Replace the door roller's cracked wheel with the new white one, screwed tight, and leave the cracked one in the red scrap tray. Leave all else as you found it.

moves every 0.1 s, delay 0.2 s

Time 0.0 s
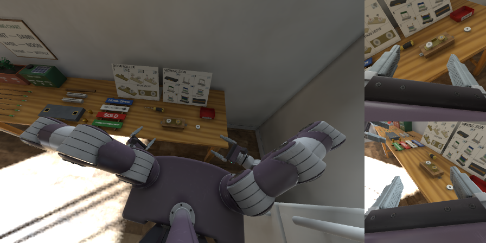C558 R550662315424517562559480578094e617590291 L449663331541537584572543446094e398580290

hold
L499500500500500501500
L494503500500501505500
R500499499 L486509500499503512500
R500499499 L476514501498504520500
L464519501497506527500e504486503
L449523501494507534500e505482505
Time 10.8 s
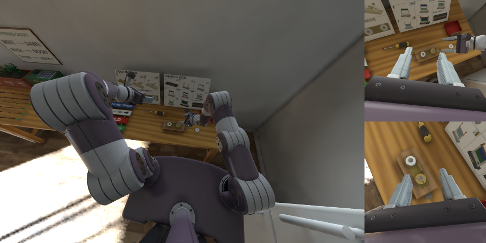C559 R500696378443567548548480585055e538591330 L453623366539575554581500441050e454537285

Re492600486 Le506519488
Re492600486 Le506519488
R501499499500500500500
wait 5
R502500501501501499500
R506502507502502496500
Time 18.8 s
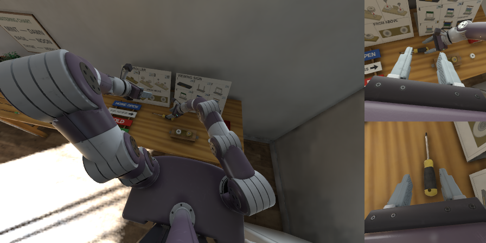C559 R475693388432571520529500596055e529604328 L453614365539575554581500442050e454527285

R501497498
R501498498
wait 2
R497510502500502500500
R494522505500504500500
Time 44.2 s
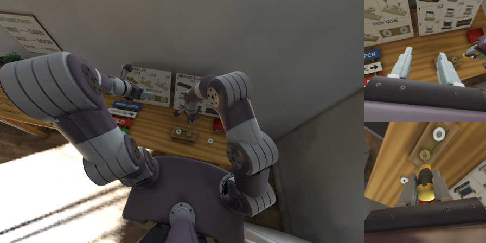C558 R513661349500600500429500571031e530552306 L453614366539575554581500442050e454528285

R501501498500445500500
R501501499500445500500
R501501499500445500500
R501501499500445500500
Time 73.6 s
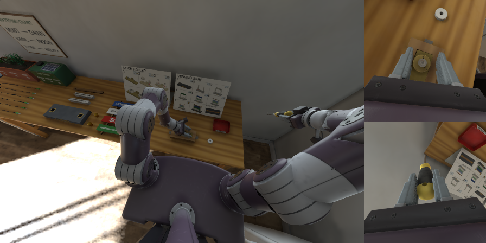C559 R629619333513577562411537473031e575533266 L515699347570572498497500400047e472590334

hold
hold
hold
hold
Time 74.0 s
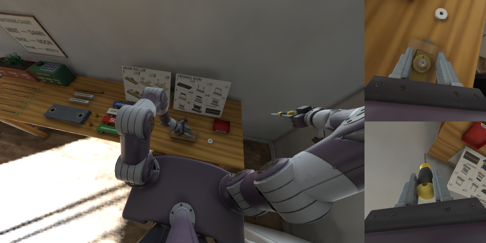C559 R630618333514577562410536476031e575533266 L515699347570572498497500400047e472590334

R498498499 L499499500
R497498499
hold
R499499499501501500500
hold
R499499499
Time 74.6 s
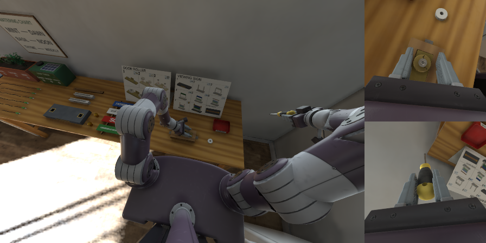C559 R630618333514577562410536476031e575533266 L515699347570572498497500400047e472590335

L499500500500500500497
L498502501500500500496
L498502502500500500497
L498502501
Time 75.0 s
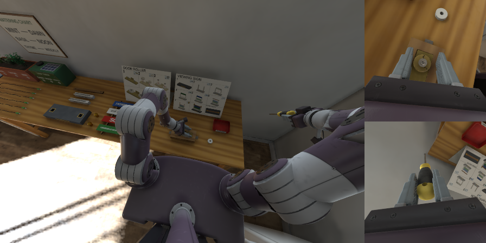C559 R630618333515577562410536477031e575533266 L515699347570572498497500400043e471590335

L499501500501500500497
hold
L500499499500500500497
hold
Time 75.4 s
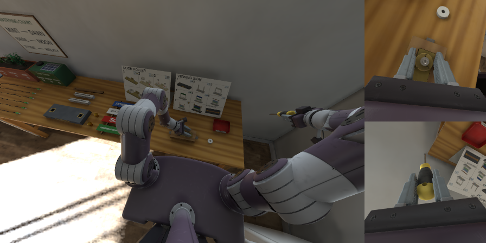C559 R630618333515577562410536477031e575533266 L515700348570572498497500400038e471591335

L499500499500500500497
hold
L499499499500500500497
hold
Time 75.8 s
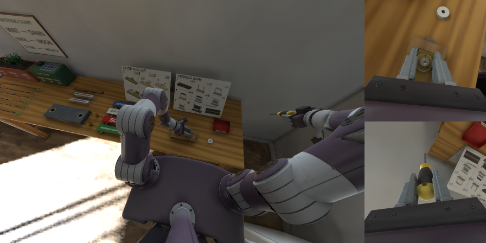C559 R630618333515577562410536477031e575533266 L515700348570572498497500400032e471591335

L499499499500500500497
hold
L500499499500500500497
hold
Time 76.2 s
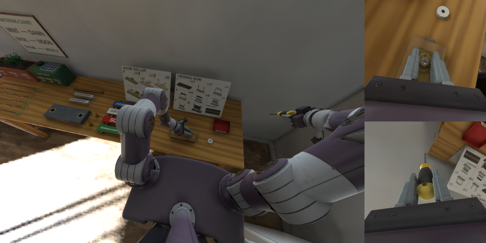C559 R630618333515577562410536477031e575533266 L515700348570572498497500400026e471591335

L499499500500500500497
hold
L499499499500500500497
hold
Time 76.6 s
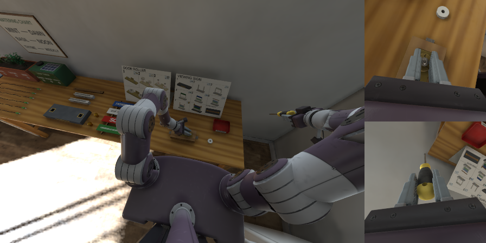C559 R630618333515577562410536477031e575533266 L515700348569572498497500400020e471591335

L500500499500500499497
hold
L499499499
L499498499500500500496
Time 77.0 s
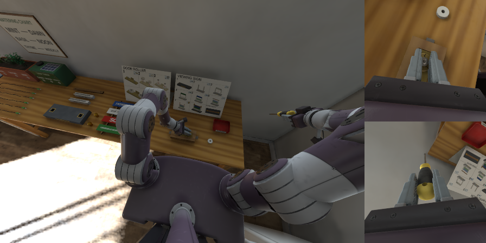C559 R630618333515577562410536477031e575533266 L515700348570571498497500400017e471591335

L499496500501500500508
L499496500
L500497499500500500500
L500498499
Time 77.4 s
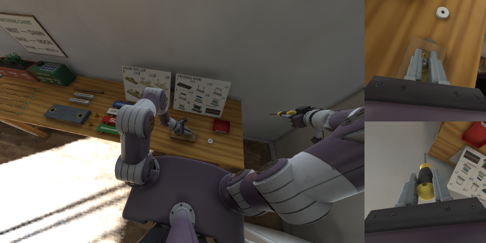C559 R630618333515577562410536477031e575533266 L515699348570572498497500400017e471590335

hold
hold
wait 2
L499493499
L498487496
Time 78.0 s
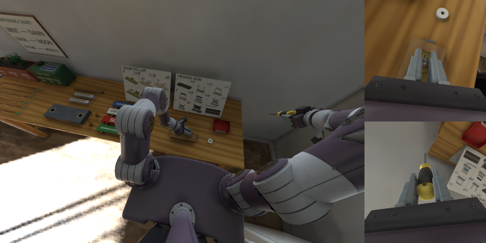C559 R630618333515577562410536477031e575533266 L515699348570572498497500400017e471590335

L496489485
L494495472
L492500462
L492505460
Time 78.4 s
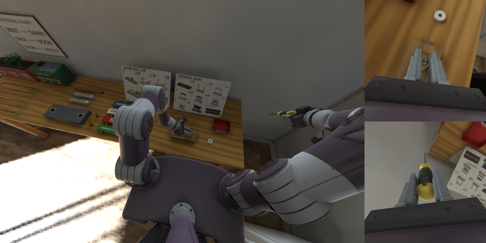C559 R630618333515577562410536477031e575533266 L514695344570572498498500400017e470585332

L494513468
L496520480
L497524490
L498524497
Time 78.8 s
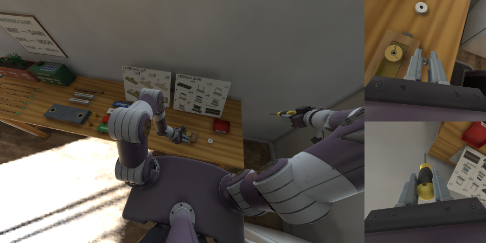C558 R630618333515577562410536477031e575533267 L511699329570571498497500400017e470590329

L499517499
L499510499
L499506499
L499504499500500500513
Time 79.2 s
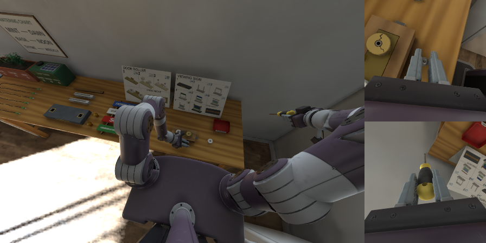C559 R630618333515577562410536477031e575533266 L511708328570571498497500400017e470598330

hold
hold
hold
hold
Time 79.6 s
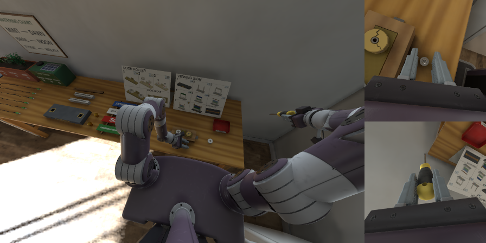C559 R630618333515577562410536477031e575533266 L511710328570571498497500400030e470600330

hold
L499489499
L499478500500500500513
L501469505
L503466513500500500505
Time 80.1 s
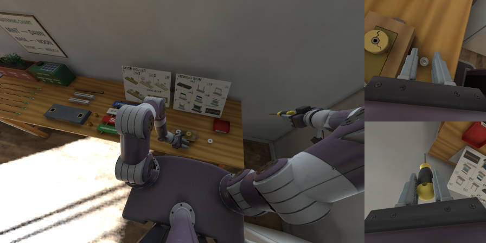C559 R630618333515577562410536477031e575533266 L510707328570571498497500400030e469595330

L506477528
L508492541500500500503
L508503540
L505509530
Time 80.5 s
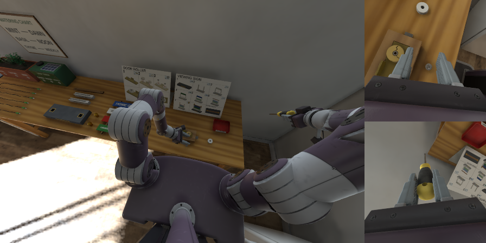C558 R630618333515577562410536477031e575533267 L512696338570572498498500400050e471586332

L502512516
L500512505
L499507500
hold
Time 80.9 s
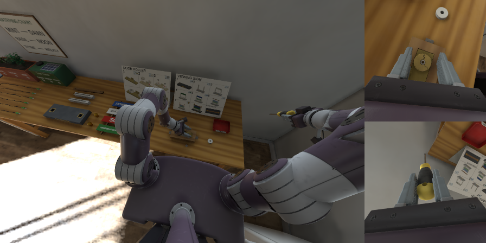C559 R630618333515577562410536477031e575533266 L515701348570572498497500400050e471592335

hold
L499500499500500500497
L499501499500500500496
L499500500500500500497
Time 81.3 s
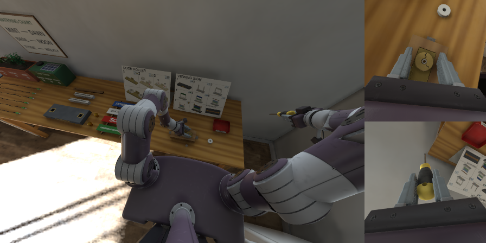C559 R630618333515577562410536477031e575533266 L515702348570572498498500400049e471593335

hold
L500499499500500500497
hold
L499500499500500499497
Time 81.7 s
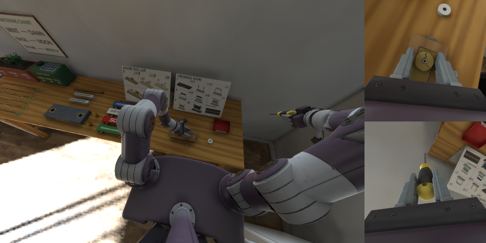C559 R630618333515577562410536477031e575533266 L515702348569572498497500400041e471593335

hold
L499499500501500500497
hold
hold
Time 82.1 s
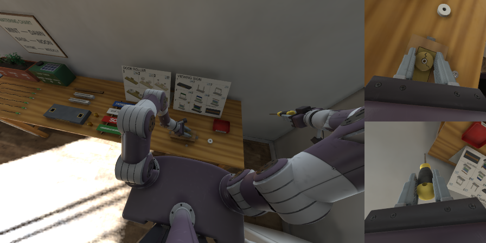C559 R630618333515577562410536477031e575533266 L515702348570571498498500400037e471593335

hold
L500496499
L499491499
L500485499
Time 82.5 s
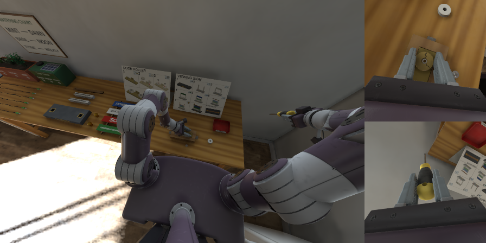C559 R630618333515577562410536477031e575533266 L515702348570572499498500400037e471593335

L503479500
L514480503
L530487508
L542494512
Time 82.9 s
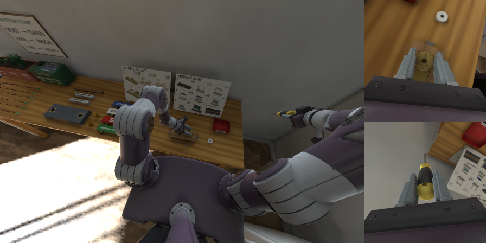C558 R630618333515577562410536477031e575533266 L517694349570572499498501400037e473586333

L547498513
L549499514
L549499513500500499500
L548498513
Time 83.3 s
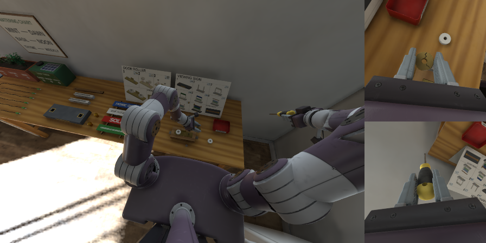C559 R630618333515577562410536477031e575533266 L537693355569572498497500400037e486587332

L548498514
L549499514
L548499514
L546499514
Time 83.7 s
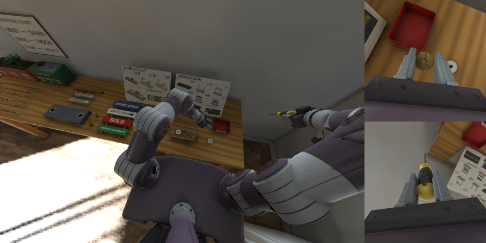C559 R630618333515577562410536477031e575533266 L559693361569572498497500400037e499593332

L544499513
L535499510
L523499507
L512499504
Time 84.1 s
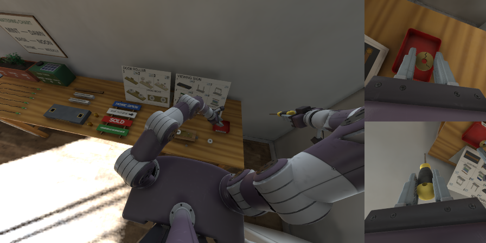C559 R630618333515577562410536477031e574533266 L578694366569572498497500400037e507601331

hold
hold
hold
hold
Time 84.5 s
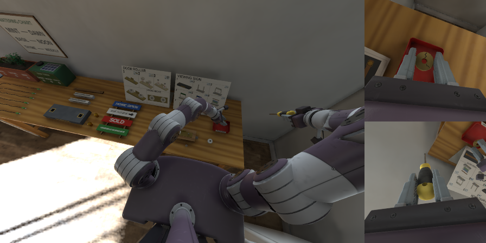C559 R630618333515577562410536477031e574533266 L581694368570572498497500400037e509603331

L499509501500501500500
L499521503
L499528502
L499529501
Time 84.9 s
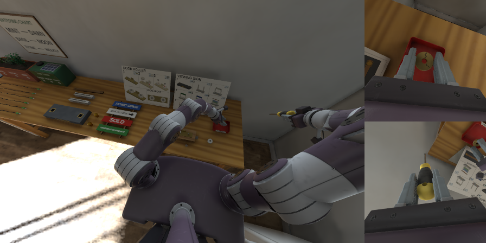C559 R630618333515577562410536477031e574533266 L581698369569572498496500400037e509609331

L498522500
L498514500
L499508500
L499506499500500499509
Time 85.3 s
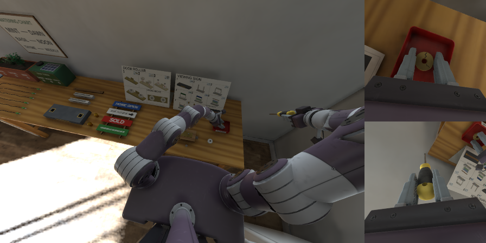C559 R630618333515577562410536477031e574533266 L581708369569572498496500400037e508620331

hold
hold
hold
hold
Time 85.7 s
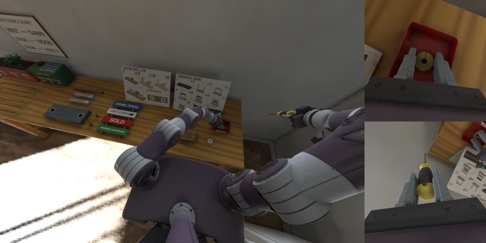C559 R630618333515577562410536477031e574533266 L581710369570571497496500400037e508622330

hold
hold
hold
L499488499
L498476499
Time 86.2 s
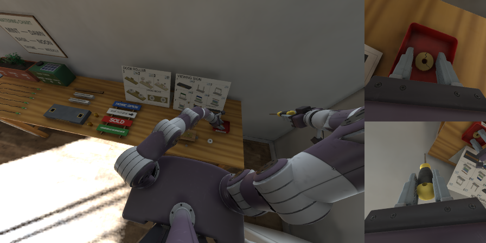C559 R630618333515577562410536477031e574533266 L581710369570571497496500400046e508622330

L495466495
L491463490500500501503
L482473478
L473488467499500500503
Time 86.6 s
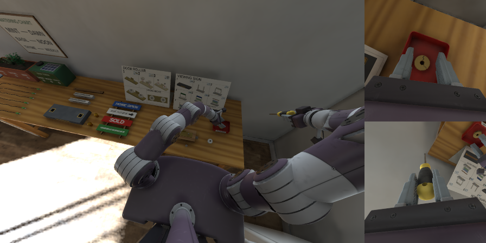C559 R630618333515577562410536477031e574533266 L580697367570571498497501400049e508606331

R498498499500500499500 L468496462
L467499462
L467500462500501500500
L468501462500501500504
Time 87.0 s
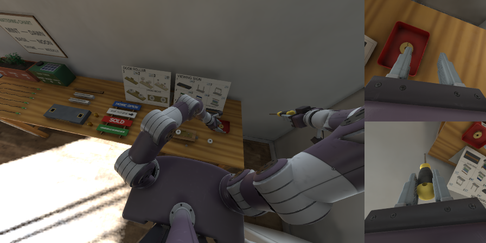C559 R630618333515577562410536477031e574533266 L567694353570571499498500400052e504593326

L473507465
L479513471
L488514482
L496513492
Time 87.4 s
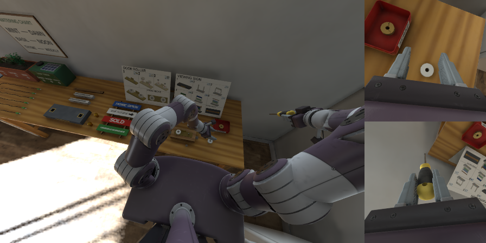C558 R630618333515577562410536477031e575533266 L556697339570571498497501400056e500591321

L499508497
hold
hold
hold
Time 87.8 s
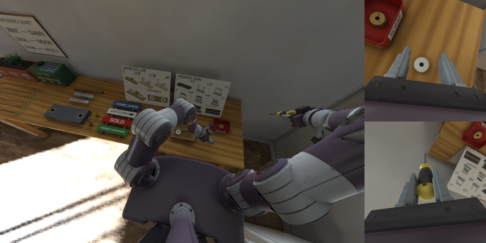C559 R630618333515577562410536477031e574533266 L555701337570571498497500400056e500594321

hold
L499508500
L499517501500500500497
L498519501
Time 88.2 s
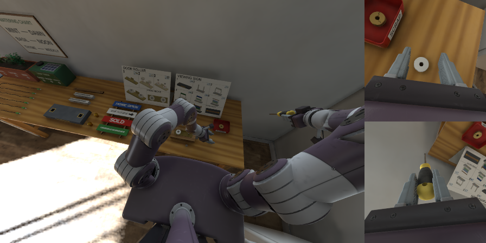C558 R630618333515577562410536477031e574533266 L555702337570571498497500400056e500595321

L498517500500500500497
L499513500
L499509500
L498505499
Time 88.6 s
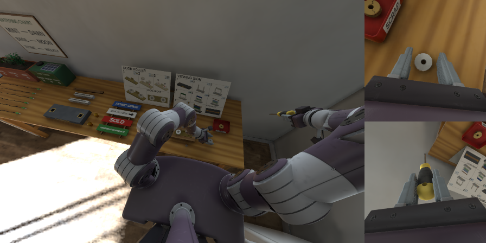C559 R630618333515577562410536477031e574533266 L555710337570571497496499400050e501603322

hold
L499499499
L499499499501499500497
L499499499500500500496
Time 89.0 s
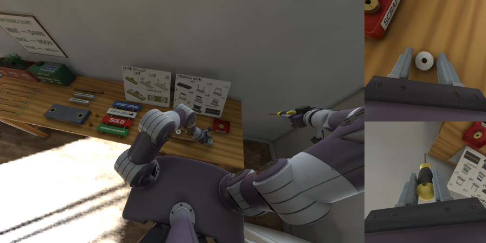C559 R630618333515577562410536477031e574533266 L555712337570571497496500400050e501604322

L499499499500500500497
L499499500
L499499500500500500497
hold
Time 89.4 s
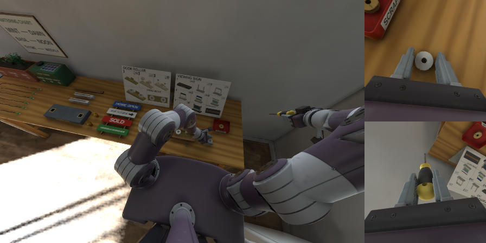C559 R630618333515577562410536477031e574533266 L555712337570572498497500400044e501604322

L499499499500500500497
hold
L499499499500500500497
hold
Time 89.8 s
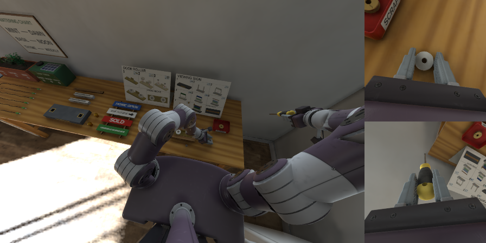C559 R630618333515577562410536477031e574533266 L555712337570572498497500400038e501604322

L499497500
L499488500
L499477499
L496466500
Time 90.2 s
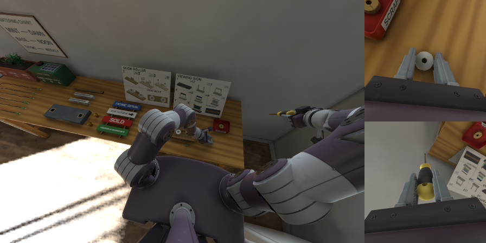C559 R630618333515577562410536477031e574533266 L555709337570572498497500400037e501602322

L491461502
L476471505
L461484509
L454493512
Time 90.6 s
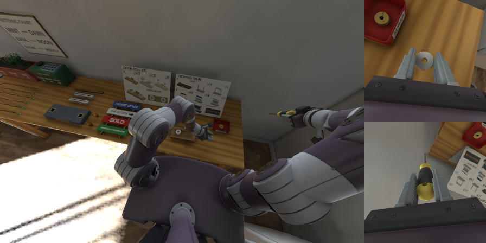C558 R630618333515577562410536477031e574533266 L550696339570572498497500400037e496588322

L452498513500500500500
L452500512
L453501511
L457505511
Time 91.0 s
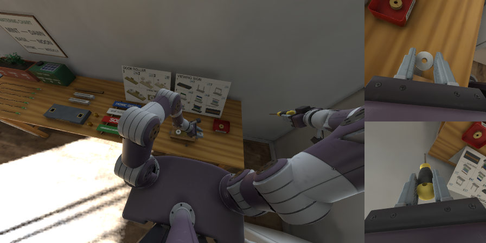C559 R630618333515577562410536477031e575533266 L530694344570571498497500400037e482586328

L464508509
L477510505500500501500
L489511502
L496507500
